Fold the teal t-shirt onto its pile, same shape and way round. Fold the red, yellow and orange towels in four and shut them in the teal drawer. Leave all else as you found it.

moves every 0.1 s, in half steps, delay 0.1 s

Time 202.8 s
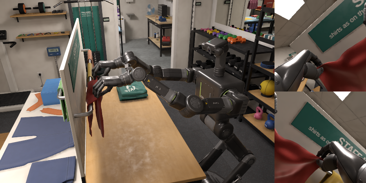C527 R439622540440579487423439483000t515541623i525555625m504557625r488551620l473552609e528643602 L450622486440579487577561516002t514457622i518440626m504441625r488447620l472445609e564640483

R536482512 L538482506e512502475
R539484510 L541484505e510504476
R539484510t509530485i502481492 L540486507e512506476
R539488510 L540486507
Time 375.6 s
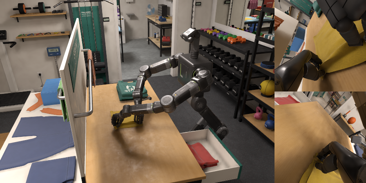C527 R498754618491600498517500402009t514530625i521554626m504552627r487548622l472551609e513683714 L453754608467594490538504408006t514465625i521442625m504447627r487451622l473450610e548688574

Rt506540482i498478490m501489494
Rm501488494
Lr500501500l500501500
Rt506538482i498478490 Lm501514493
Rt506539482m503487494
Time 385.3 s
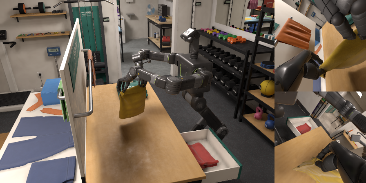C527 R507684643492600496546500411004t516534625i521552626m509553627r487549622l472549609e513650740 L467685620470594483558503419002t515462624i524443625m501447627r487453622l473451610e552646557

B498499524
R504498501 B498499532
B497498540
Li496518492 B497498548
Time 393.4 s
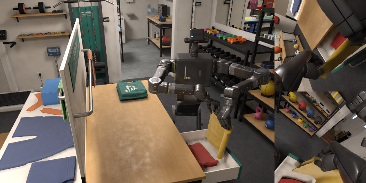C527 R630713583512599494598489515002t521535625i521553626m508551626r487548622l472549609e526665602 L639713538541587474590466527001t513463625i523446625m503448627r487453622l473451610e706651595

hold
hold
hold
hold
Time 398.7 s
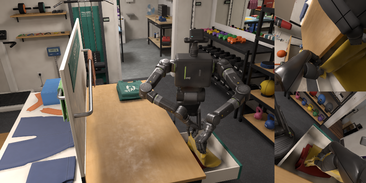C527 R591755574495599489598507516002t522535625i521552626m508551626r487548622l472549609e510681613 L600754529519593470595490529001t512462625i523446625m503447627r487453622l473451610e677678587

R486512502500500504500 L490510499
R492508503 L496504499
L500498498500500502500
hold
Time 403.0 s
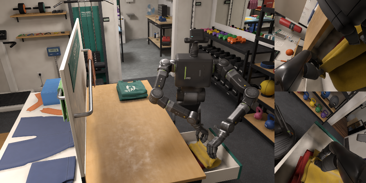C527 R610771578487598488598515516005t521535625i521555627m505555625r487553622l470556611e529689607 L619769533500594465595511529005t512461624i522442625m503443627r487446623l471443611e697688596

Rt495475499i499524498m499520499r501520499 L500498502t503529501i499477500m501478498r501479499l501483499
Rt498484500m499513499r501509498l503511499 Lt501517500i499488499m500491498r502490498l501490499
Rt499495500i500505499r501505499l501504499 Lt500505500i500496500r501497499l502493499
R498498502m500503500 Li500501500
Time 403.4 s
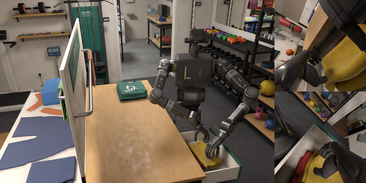C527 R610771579487598488598515516053t515512624i521581625m504579625r488578622l472582610e529689607 L620769533500594465595511529055t516488624i521418625m504419625r487420622l471420610e697687596

Ll501498499
Rt501501500
hold
R500498502
hold
L500496502
R500496502
R502496502 L502496504
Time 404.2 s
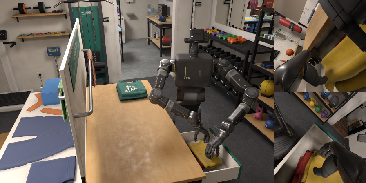C527 R610771579487598488598515516053t515513624i521581625m504581625r488580622l472583609e529689607 L620769533500594465595511529053t515487624i521419625m504419625r487420621l472417609e697687596

R502496502498500500500
hold
R500498502 L500496502
R500498502
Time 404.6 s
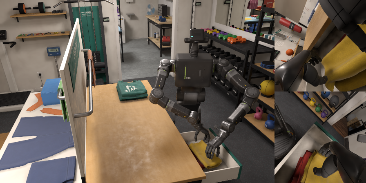C527 R611771579486598488598515515053t515513624i521581625m504581625r488580622l472583609e529689607 L620768533499594465595511529053t515487624i521419625m504419625r487420621l472417609e698687597

L500496502
L500498504
R500498502
L500498502
R500498502 L500496502
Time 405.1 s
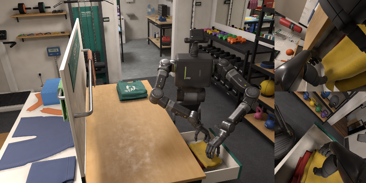C527 R611771579486598488598515515053t515513624i521581625m504581625r488580622l472583609e529689607 L621768533499594465595511529053t515487624i521419625m504419625r487420621l472417609e698687597

hold
hold
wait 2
R500482502 L498486502
R500468502 L498474502
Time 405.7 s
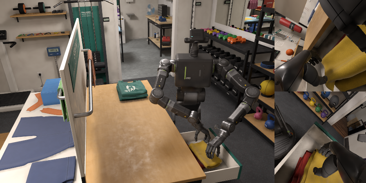C527 R611771579486598488598515515053t515513624i521581625m504581625r488580622l472583609e529689607 L621768533500594465595511529053t515487624i521419625m504419625r487420621l472417609e698687597

R498456502 L500466502
R498452502e491470491 L498462502
R498450502 L498458502
R498448500 L498454502
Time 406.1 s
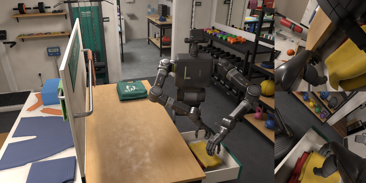C527 R611762579486598488598515515053t515513624i521581625m504581625r488580622l472583609e527685606 L621761533500594465595511529053t515487624i521419625m504419625r487420621l472417609e701684597

R496446502502506498500 L498452502
R492444503501510496500 L498450502
R486444504500512496500 L496450500500500498500e505468493
R480442504499514494500 L490446499502500498500
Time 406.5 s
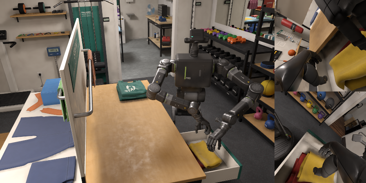C527 R610751579488599489598514511053t515513624i521581625m504581625r488580622l472583609e524679605 L621751533500593464595511529053t515487624i521419625m504419625r487420621l472417609e703680597

R470444506501514494500 L486446500501500496500
R463444507501514494500e450468518 L480446500501500496500
R455444508501514494500 L478446499500500496500
R451448510501514494500 L475448497500500496500
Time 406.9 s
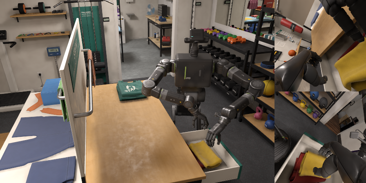C527 R604739580491599490600509501053t515513624i521581625m504581625r488580622l472583609e515673608 L618741533502594465595509529053t515487624i521419625m504419625r487420621l472417609e703673595

R447452511501514494500 L473450495501500496500
R445454511499514494500 L471452495501500496500
R443458511499512494500 L469454496
R443462511501512494500 L471458495500500498500
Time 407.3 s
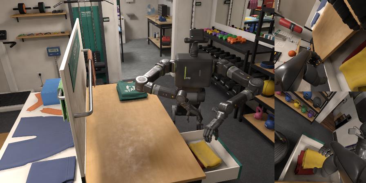C527 R593729582495599490599504490053t515513624i521581625m504581625r488580622l472583609e503668615 L612731531505594466595506529053t515487624i521419625m504419625r487420621l472417609e699669592

R447468511501510496500 L473464497501500496500
R451472510502508498500e459484541 L475466495
R455476508500508498500e464484539 L477470495500500498500
R461480507500508498500e472488534 L482476498
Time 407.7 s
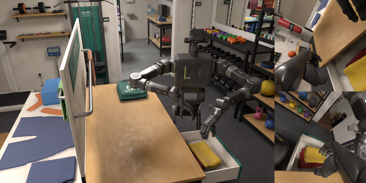C527 R582723584497600491599501483053t515513624i521581625m504581625r488580622l472583609e492665625 L607724530507594467596504529053t515487624i521419625m504419625r487420621l472417609e694665589

R479488507e484496520 L488484499
R494494503e495500507
Re502498498
hold
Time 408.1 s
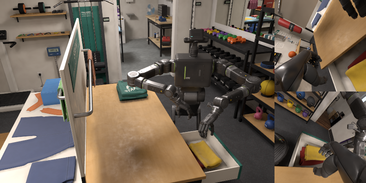C527 R578721584498600491598500481053t515513624i521581625m504581625r488580622l472583609e488663630 L604721530507594466596503529053t515487624i521419625m504419625r487420621l472417609e692663588

hold
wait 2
R502498502 L502498504
hold
L502498502
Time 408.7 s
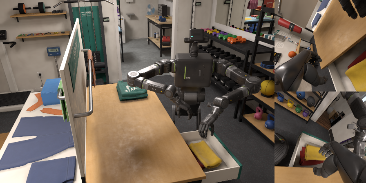C527 R578721584498600491598501481053t515513624i521581625m504581625r488580622l472583609e489663629 L605721530507594466596503529053t515487624i521419625m504419625r487420621l472417609e692663588

hold
hold
hold
R512504501500498500500t500505500i500495500m500495500r500495500l500494500 L507504505t500495500i500505500m500504500r500505500l500506500
R522510497500494500500 L513512508502502500500
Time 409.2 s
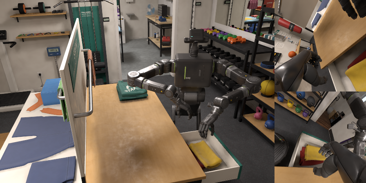C527 R578721584498600491598501481053t515513624i521581625m504580625r488580622l472583609e489663629 L605721530507594466596503529053t515487624i521420625m504419625r487420621l472417609e692663588

R529514492500492500500t500505500i500495500r500495500l500494500 L517518510504502501500t500495500i500505500m500504500r500505500l500506500
R533516492500490500500t500504500i500495500m500496500r500495500l500494500 L518518512504502501500t500496500i500505500m500504501r500505500l500506500
R533518492500490502500t500504500i500495500m500496500r500495500l500494500 L518520514504502501500t500496500i500505500m500504501r500505500l500505500e515504506
R533520492500490502500t500504500i500495500m500496500r500495500l500494500 L520524514504502501500t499496500i500505500m500504500r500505500l500505500
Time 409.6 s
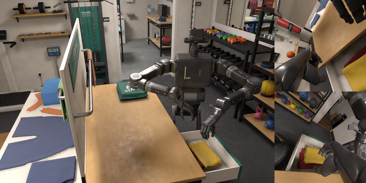C527 R584725582498600492599501487040t515519625i521574625m504574625r488574622l472574609e493665624 L608725532506595469596503528041t516481624i521426625m504424625r487426621l472426609e695665590

R535522490498488502500t500504500i500495500m500496500r500495500l500495500 L522526513506502503500t499496500i500505500m500506500r500505500l500505500
R537526489498488502500t500504500i500495500m500496500r500495500l500495500 L520530514506502503500t500496500i500505500m500506500r500505500l500505500
R539528489500488502500t500505500i500495500m500496500r500495500l501495500 L522530513504504501500t500496500i500505500m500505500r500505500l500505500
R539532489500486500500t500505500i500495500m500496500r500495500l501495500 L522532513506504501500t500495500i500505500m500505500r500505500l500505500
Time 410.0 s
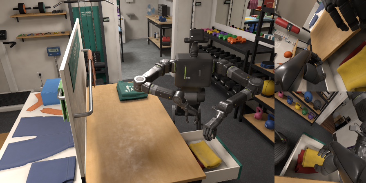C527 R592730580497600491600503495030t515524625i521567625m504569625r488567622l472568609e500668618 L612732534504596472596504527030t515477624i521433625m504431626r487433621l472432609e698667591

R537534491498486500500t500505500i500495500m500496500r500495500l500495500e543516471 L520534514506502503500t500495500i500505500m500505500r500505500l500505500
R537536493498486502500t500505500i500495500m500496500r500495500l500495500 L520536512506502503500t500495500i500505500m500505500r500505500l500505500
R535536494498486502500t499505500i500495500m500496500r500495500l500495500 L518538512506504503500t500495500i500505500m500506500r500505500l500505500
R534538494500484502500t499505500i500495500m500496500r500495500l500496500 L517540510506504503500t500495500i500505500m500506500r500505500l500504500
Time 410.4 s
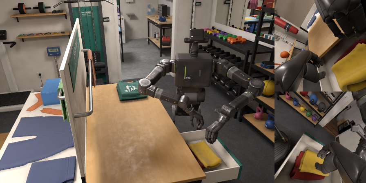C527 R600738577497600491600504506019t516530625i521561625m504564625r488561622l472562609e508672612 L616739537501597477597505525019t515471625i521439625m504437625r487439622l472438609e701671593

R530540496500484502500t500505500i500495500m500496500r500496500 L515540508506504503500t500495500i500505500m500506500r500504500
R528540499500486502500t500505500m500496500 L513540504506502503500t500495500
R522544501498490502500t500505500m500496500 L511540505t500495500
R520544502498492502500t500501499m500501500 L509542505t500493498i500504499m500503499e497520504
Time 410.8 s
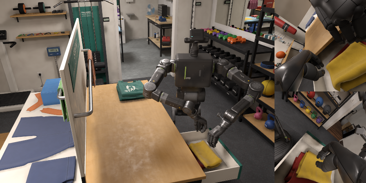C527 R606747576496600491598505517008t515535625i521556626m504560625r488557622l472558609e517678608 L619749538498598481597506523007t515465625i521444625m504444626r487443622l472441609e702677595

R521544504t500506498i500497499m500499500 L509542505500500502500t500498500i501500500m500501500e497520504
R519542504498500502500t500501500i500500499m500497500 L506540503i500499500
R516544502i500501500 L506540503500500502500m500499500
R516544502498500502500t500498501i500502501 L504538503498500502500
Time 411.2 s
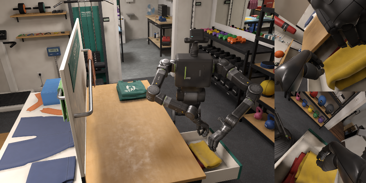C527 R610757577495599490598507519002t515539624i521554625m504557625r488557622l472558609e523683607 L621758539497598482597507523003t515462624i521445625m504445625r487443622l472441609e702682596

R512546503 L506538503498500502500
R513542504498500502500e524518499 L505536505
R510540503e524516499 L502534504498500502500
R508538503 L502532502
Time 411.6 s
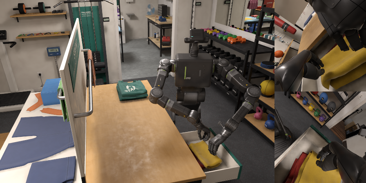C527 R614766577493599490598509519004t515538624i521556626m504556625r488557622l472558609e528688607 L622766539496598481597509522004t515463625i521444625m504444625r487444622l472441609e701687598

R504538503500500502500 L502530502500500502500
R504534503 L500526502
R504528501 L500524502
R504524501498500500500 L500520504498500500500
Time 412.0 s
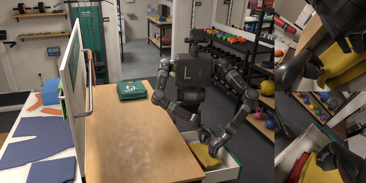C527 R615775577492599490598510519004t515538624i521556626m504556625r488557622l472558609e533693608 L623773539494598481597510522004t515463625i521444625m504444625r487444622l472441609e699693600

R502514502 L500510502
hold
hold
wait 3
R496498500 L496498500
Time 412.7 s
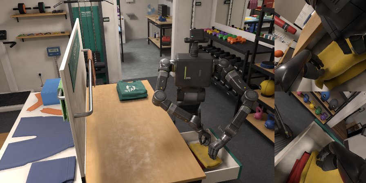C527 R615777577492599489598510519004t515538624i521556626m504556625r488557622l472558609e534695608 L623775539494598481597510522004t515463625i521444625m504444625r487444622l472441609e698695601

hold
L496496500
hold
hold
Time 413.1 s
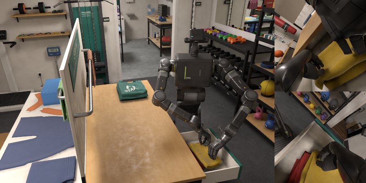C527 R615777577492599489598510519004t515538624i521556626m504556625r488557622l472558609e534695608 L623775539494598481597510522004t515463625i521444625m504444625r487444622l472441609e698695601

hold
R498502502 L498502502
R498506502 L498506502
R498508502 L498510502
R500508502 L498508502
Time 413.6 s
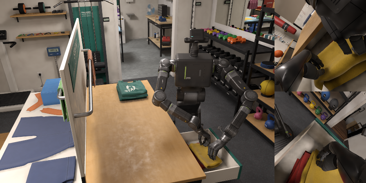C527 R615778577492599489598510519004t515538624i521556626m504556625r488557622l472558609e534695609 L623776539494598481597510522004t515463625i521444625m504444625r487444622l472441609e697695601

hold
L500500502
R498498502
hold
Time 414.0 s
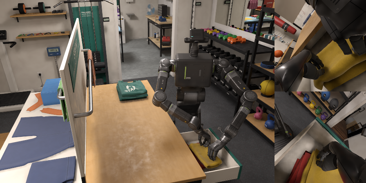C527 R615779577492599489598510519004t515538624i521556626m504556625r488556622l472558609e535696609 L623777539494598481597510522004t515462625i521444625m504444625r487444622l472441609e697696601

hold
R498502502 L498500502
R498504502 L498502502
R498504502 L498504502
R498504502
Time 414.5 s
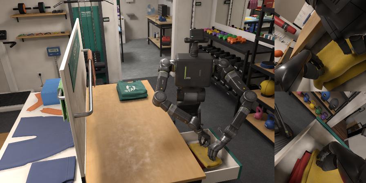C527 R615780577492599489598510519003t515538624i521556626m504556625r488556622l472558609e535697609 L623778539494598481597510522004t515462625i521444625m504444625r487444622l472441609e696697601

R500502502 Lt500499499
L500500500
hold
Lt499500500
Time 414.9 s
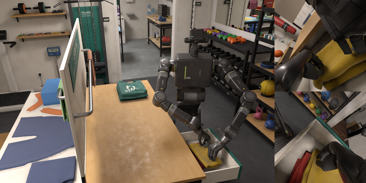C527 R615781577492599489598510519003t515538624i521556626m504555625r488556622l472558609e535697609 L623779539494598481597510522002t515461624i521444625m504444625r487444622l472441609e696697601

Rm500501501 Lt499501500r500502500l500502500
R498500502 L498498502t500497499i500502499m500501499r500506500l501506500
R498502502i500500499 L498500502t501493498i500505498m500502499
R498504502r499500500 L498502502t501491497i500505498m500503499
R498504502 L498504502t501491497i500505498
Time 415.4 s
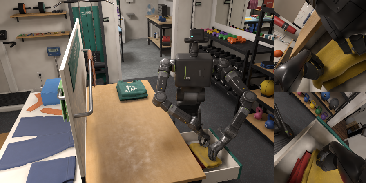C527 R615781577492599489598510519003t515538624i521556625m504556626r488556622l472558609e535697609 L623779539494598481597510522000t515459623i521446624m504445624r487448622l472446609e696698601

Rm500501500
Lt501495498i499504499
Lt501497499i499503499
Ri500500501 Lt501498499
Rr501500500 Lt501499500i500502499l500501500
Lt501500501i500502500m500499501
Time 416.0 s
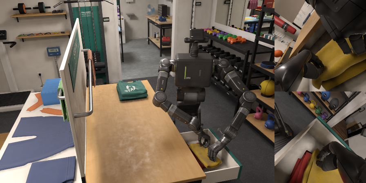C527 R615781577492599489598510519004t515538624i521556625m504556625r487556622l472558609e535697609 L623780539494598481597510522000t515456622i521446624m504447624r487449622l473447609e696698602

Lt501501501i500501500
R500502502 L498500502
R500504502 L498502502r500501500l500501500
R498506502 L500502502t500501500i500501500
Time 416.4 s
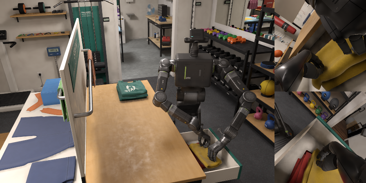C527 R615782577492599489598510519003t515538624i521555625m504556625r488556622l472558609e535698609 L622780539494598481597510522000t515457623i521446625m504446625r487449622l473448609e696698602

L500502500t500502500
Rr500501500 Lt500502501r500501500
Lt500503501i501500500
Li500499500
Ri500501500
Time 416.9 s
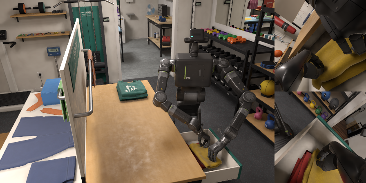C527 R615782577492599489598510519003t515538624i521555625m504556625r488556621l472558609e536698610 L622780539494598481597510522000t515458623i521446625m504446625r487451622l473449609e695699602

Rr499501500
hold
L500500502
Ri501501500r500500501 L500502502
Rt500501500
L498504502t500503501
hold
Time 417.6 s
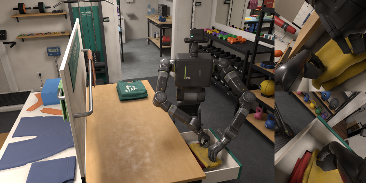C527 R615782577492599489598510519003t515538624i521556625m504556625r487556622l472558609e536698610 L623781539494598481597510522000t515458623i521446625m504446625r487451622l473449609e695699602

hold
Ri500501501r500501500
hold
Ri499501501
hold
Rt501500500
Ri500501500
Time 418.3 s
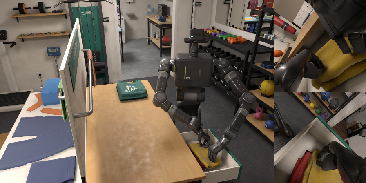C527 R615782577492599489598510519003t515538624i521556626m504556625r487556622l472558609e536698610 L622781539494598481597510522000t515458623i521446625m504446625r487451622l473449609e695699602

R496502500500500502500 L496500500500500502500
R490502499 L492498499500500504500
R486502500500500504500 L488498499499500504500
R482500498499500504500t501499500 L484498498499500504500
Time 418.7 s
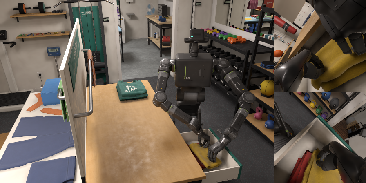C527 R614782577491599489598511519003t515539624i521557626m504557625r487557622l472558609e536698610 L622781539492598481597512523000t515460624i521447625m504447625r487451622l473449609e694700602

R480500498499500506500t500498500 L482498498499500506500
R477500497499500506500t500497500i500499499e493488495 L480496498499500506500
R479498496e493488495 L480496498499502504500
R480498498499500504500m500499500 L482496498499500504500
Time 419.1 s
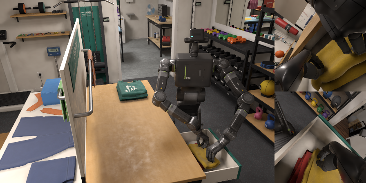C527 R611782576487598488597515519003t515539624i521556625m504557626r487557622l472558609e534696609 L618781538489597480596516523000t515461624i521447625m504446625r487451622l473449609e693702603

R482498498499500504500r500498500l500498500 L484496500499500504500
R486500498t501504499i500497499m500498499r500494500l500495500 L488496499499500504500
R490500499500500502500t501510497i500495498m500497498
Rt502513496i500493498m500496498
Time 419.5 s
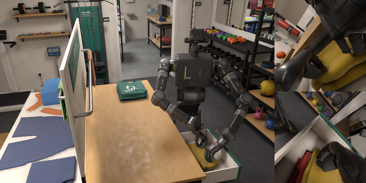C527 R608781575485598487597517519000t515540623i521555624m504555625r487553622l472555609e533694608 L616780537486597479596519522000t515461624i521446625m504446625r487451622l473449609e691703603

hold
Rt501506498
Rt501504498i499496498m500499500r500499500l500499500
Rt501502499i499497499
Rt501500501i500498500m500500501
R498498502t501498501i500499500m500501501 L496500500498500502500
